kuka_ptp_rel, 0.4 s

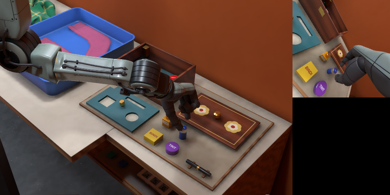R joints 43 -10 101 33 -65 -88, 441 -201 86, 17 -30 -94, 87 50 0, 19, tips 20 29 149, 20 83 150, 8 52 90, -13 48 80. Torso joints 834. Camera -92 -892 891, 39 67 -64, 86 -51 0

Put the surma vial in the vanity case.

PTP_REL {A1 -0.24, A2 0.63, A3 -4.06, A4 0.60, A5 2.58, A6 -1.56}
GRIP(19.2)
